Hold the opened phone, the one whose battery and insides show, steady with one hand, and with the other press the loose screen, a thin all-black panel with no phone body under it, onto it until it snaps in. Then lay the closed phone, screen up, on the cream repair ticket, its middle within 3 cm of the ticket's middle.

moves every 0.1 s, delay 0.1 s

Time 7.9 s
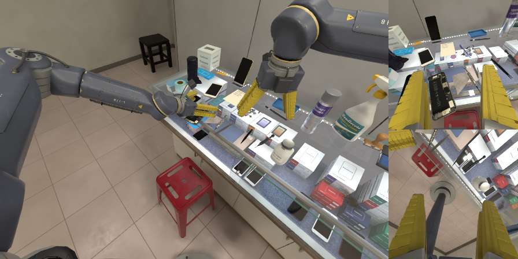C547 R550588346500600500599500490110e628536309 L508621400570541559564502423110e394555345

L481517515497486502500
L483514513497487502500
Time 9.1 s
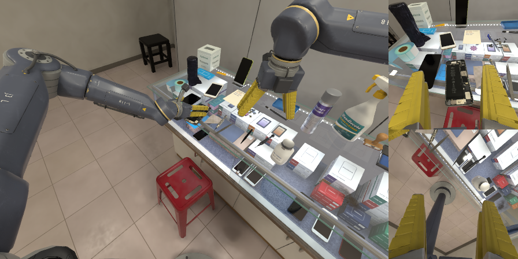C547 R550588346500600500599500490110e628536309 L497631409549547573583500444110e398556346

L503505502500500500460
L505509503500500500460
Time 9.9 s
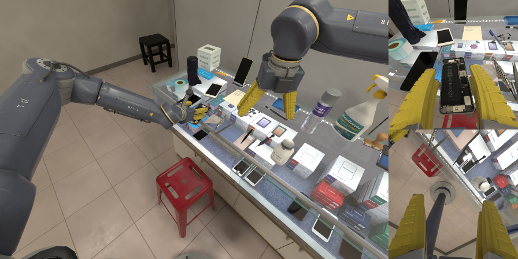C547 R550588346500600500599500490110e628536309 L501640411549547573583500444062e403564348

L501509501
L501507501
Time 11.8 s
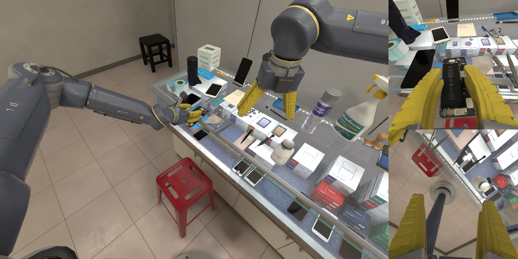C547 R550588346500600500599500490110e628536309 L496639409558547567576500434047e395564345

L483496541500502500500
L483499543
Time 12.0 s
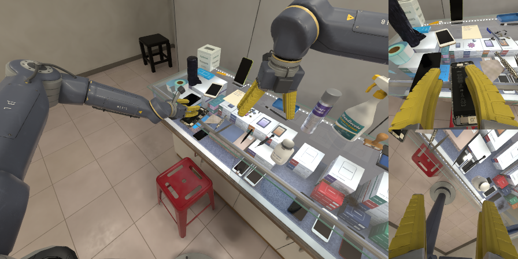C547 R550588346500600500599500490110e628536309 L493638417559547566575500434052e395562345

L484501539500501500500
L487502533
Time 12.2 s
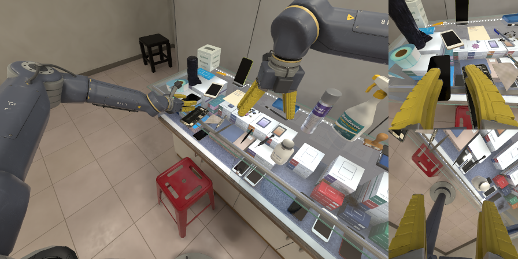C547 R550588346500600500599500490110e628536309 L490638426559547565574500433052e395563345

L489502526
L492504519
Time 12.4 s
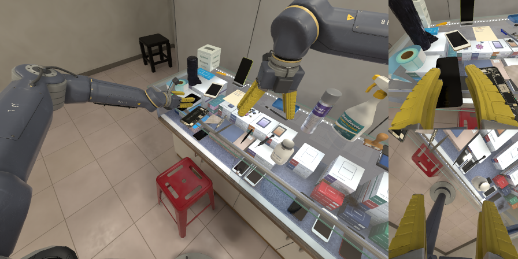C547 R550588346500600500599500490110e628536309 L487639433560547565574500432052e396565345

L495503511500500500500
hold
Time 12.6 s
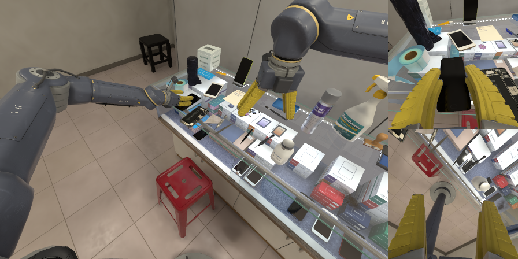C547 R550588346500600500599500490110e628536309 L485640436560547565573500432052e397568345

hold
hold
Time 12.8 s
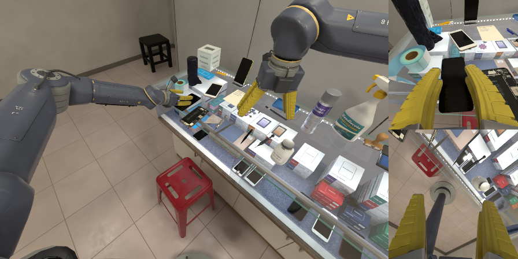C547 R550588346500600500599500490110e628536309 L485640437560547565573500432052e397568346

L502502502500500500494
L503505503
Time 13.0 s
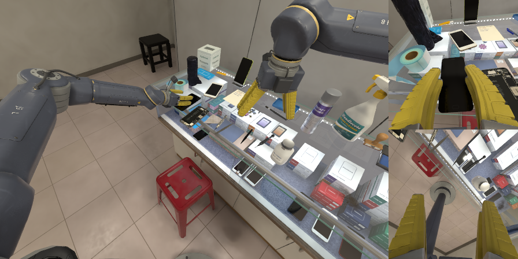C547 R550588346500600500599500490110e628536309 L485640437560547565574500432052e397568345

L504509503
L502510502
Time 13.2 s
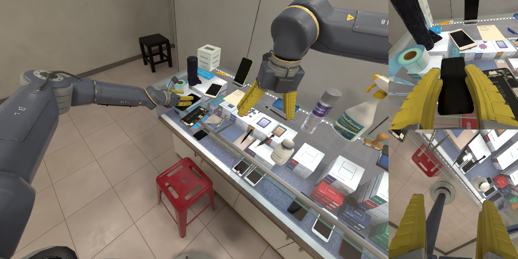C547 R550588346500600500599500490110e628536309 L486641437560547565573500432052e398569346

L501509502
L501507500
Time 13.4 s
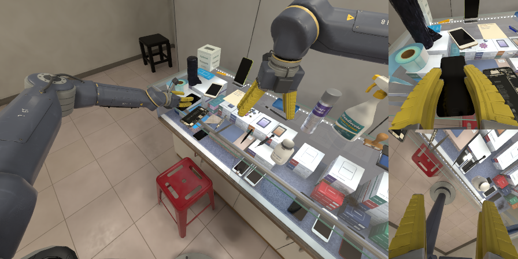C547 R550588346500600500599500490110e628536309 L486643438560547565573500432047e399571346

L498504497500499500500
L495504494
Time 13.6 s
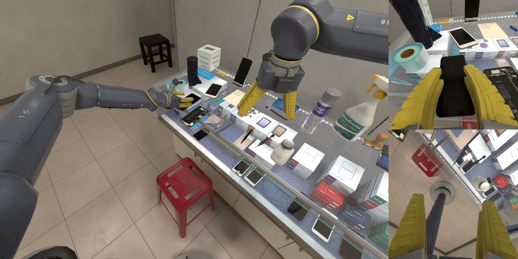C547 R550588346500600500599500490110e628536309 L486643438560547565574500433047e399573346

L492504491
L489504489499499500500
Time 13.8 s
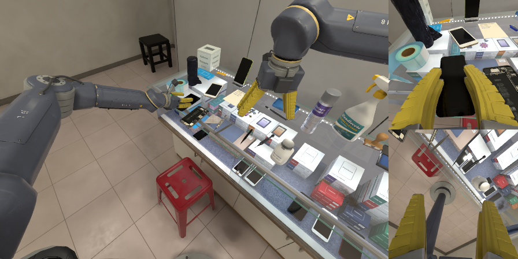C547 R550588346500600500599500490110e628536309 L485643436560546566574500433047e397572345

L487504488
L488504488499499500500
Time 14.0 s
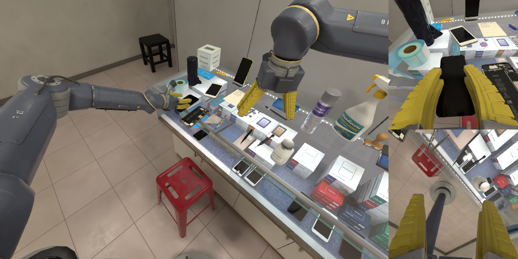C547 R550588346500600500599500490110e628536309 L483643435559546566575500433047e396572344

L489504489500499500500
L491504490500499500500
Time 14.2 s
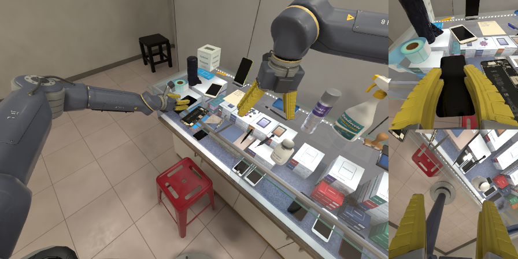C547 R550588346500600500599500490110e628536309 L480643432558546567575500434047e391571343

L492504492499499501500
L494504493
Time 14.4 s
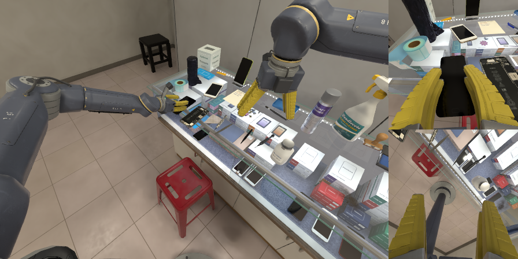C547 R550588346500600500599500490110e628536309 L479643431558546567576500435047e390571342

L496504496
hold
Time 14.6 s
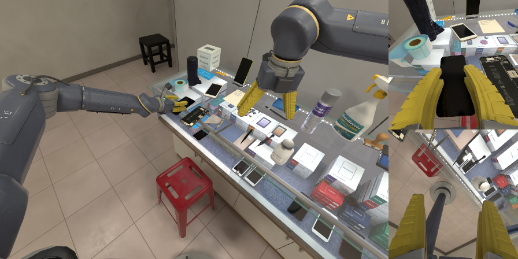C547 R550588346500600500599500490110e628536309 L478643430558547567576500435047e389570342

hold
L499499499500500500503
L498495498500500500539
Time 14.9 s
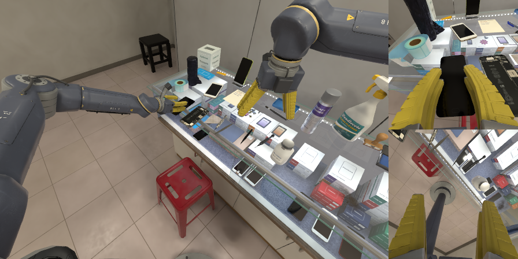C547 R550588346500600500599500490110e628536309 L478643430558547567576500435047e389570342

L497494497
L495496495
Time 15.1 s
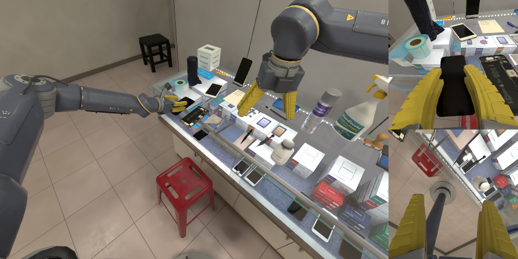C547 R550588346500600500599500490110e628536309 L478643429558547567576500435047e388569341

L493499491
L490500488
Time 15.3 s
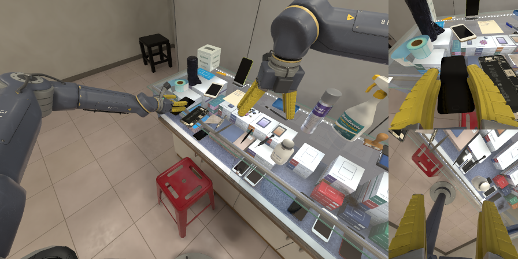C547 R550588346500600500599500490110e628536309 L477642428558547567576500435066e387568341

L490502487
L491504488
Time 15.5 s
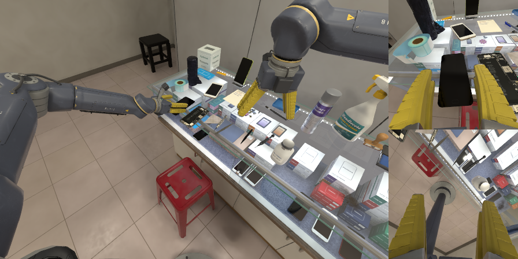C547 R550588346500600500599500490110e628536309 L475642426558547567576500435086e385568340

L494507491
L496508496
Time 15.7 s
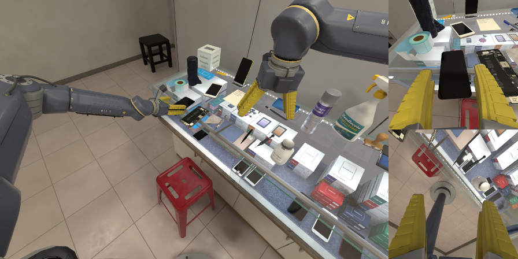C547 R550588346500600500599500490110e628536309 L473643423557547567576500435087e382568338

L498507498
L499506499
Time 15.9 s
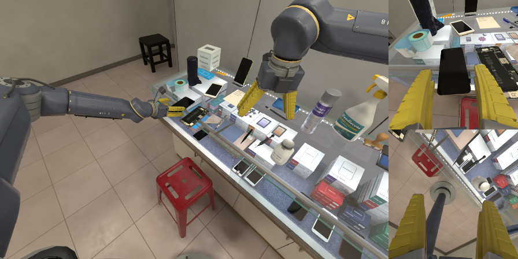C547 R550588346500600500599500490110e628536309 L472645422558547567576500435087e381571337

hold
hold
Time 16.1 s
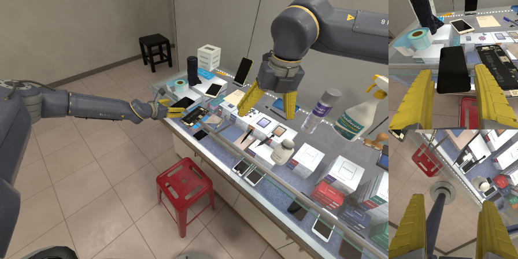C547 R550588346500600500599500490110e628536309 L472645422558547567576500435087e381571337

hold
L500500500500500500482
hold
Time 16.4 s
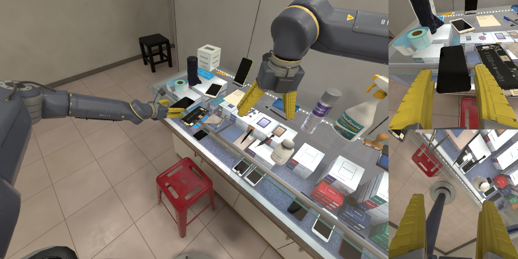C547 R550588346500600500599500490110e628536309 L472646422558547567576500435087e381571337

hold
hold
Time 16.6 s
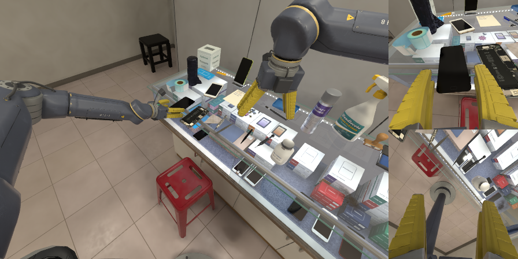C547 R550588346500600500599500490110e628536309 L472646422558547567576500435081e381571337

hold
hold
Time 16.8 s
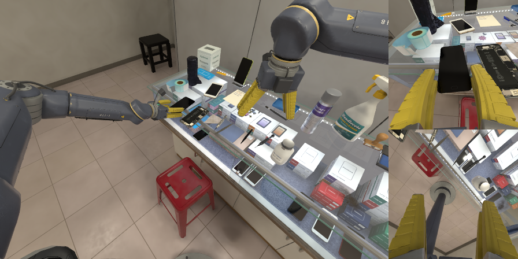C547 R550588346500600500599500490110e628536309 L472646422558547567576500435074e381571337

hold
hold
L500495500
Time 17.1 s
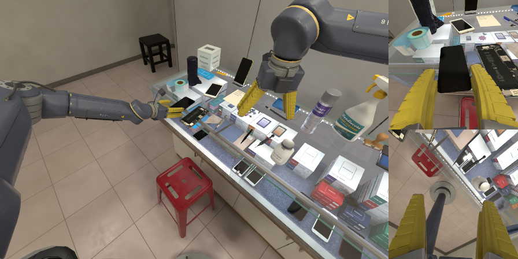C547 R550588346500600500599500490110e628536309 L472646422558547567576500435073e381571337

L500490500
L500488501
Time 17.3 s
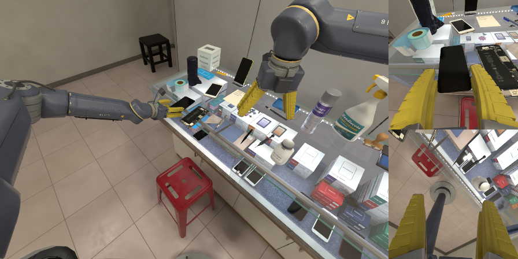C547 R550588346500600500599500490110e628536309 L472644422558547567576500435073e381571337

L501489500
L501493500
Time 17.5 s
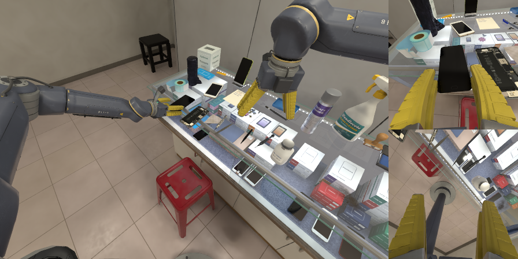C547 R550588346500600500599500490110e628536309 L472642422558547567576500435073e380568337

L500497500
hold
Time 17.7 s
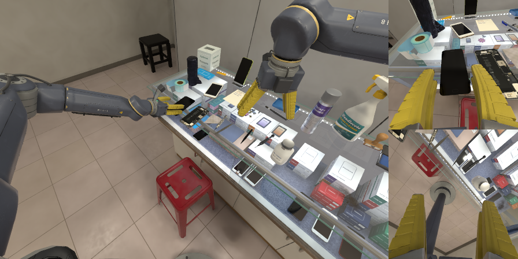C547 R550588346500600500599500490110e628536309 L472641422558547567576500435077e380567337

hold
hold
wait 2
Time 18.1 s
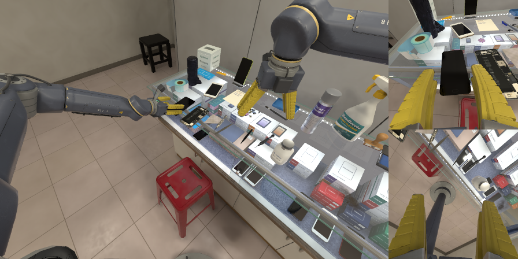C547 R550588346500600500599500490110e628536309 L472641422558547567576500435077e380567337

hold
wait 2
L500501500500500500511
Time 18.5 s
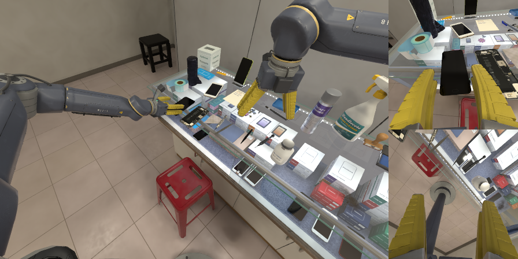C547 R550588346500600500599500490110e628536309 L472641422558547567576500435075e380567337

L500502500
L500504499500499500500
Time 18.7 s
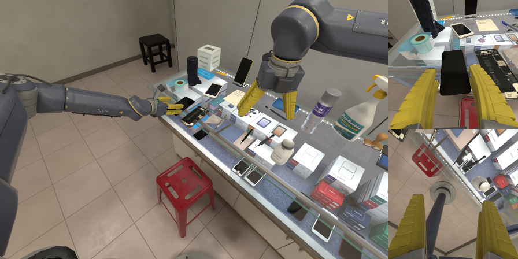C547 R550588346500600500599500490110e628536309 L472641422558547567576500435069e380567337

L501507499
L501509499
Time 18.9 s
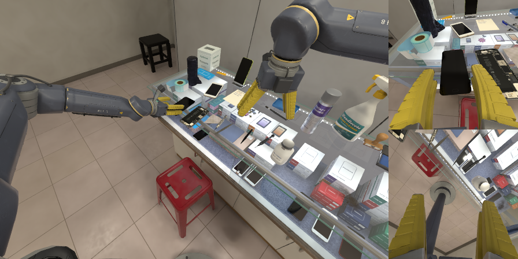C547 R550588346500600500599500490110e628536309 L472641422557547567576500435083e381567337

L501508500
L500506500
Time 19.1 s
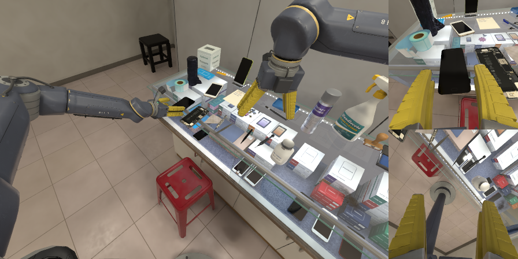C547 R550588346500600500599500490110e628536309 L472644421557547568576500435086e381569337

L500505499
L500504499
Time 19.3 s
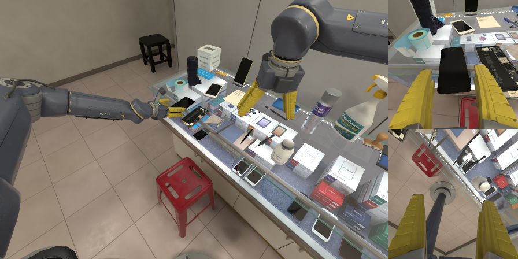C547 R550588346500600500599500490110e628536309 L472645421557547568576500435086e381570337

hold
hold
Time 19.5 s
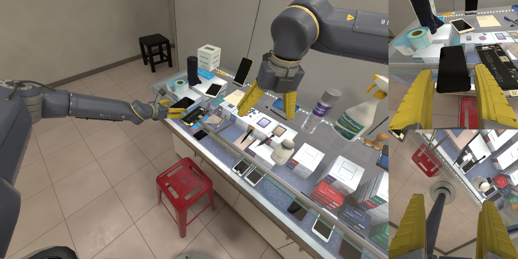C547 R550588346500600500599500490110e628536309 L472646421557547568576500435086e381571337

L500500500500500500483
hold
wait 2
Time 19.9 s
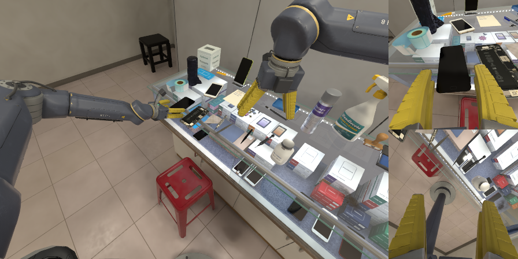C547 R550588346500600500599500490110e628536309 L472646421557547568576500435086e381571337

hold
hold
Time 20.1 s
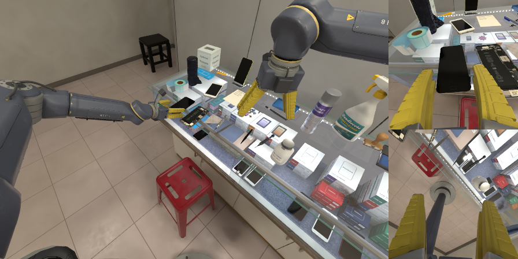C547 R550588346500600500599500490110e628536309 L472646421557547568576500435074e381571337

hold
hold
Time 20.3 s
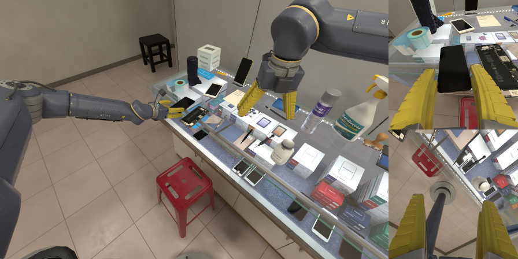C547 R550588346500600500599500490110e628536309 L472646421557547568576500435074e381571337

L500500500500500500495
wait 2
L500495500
L500490500
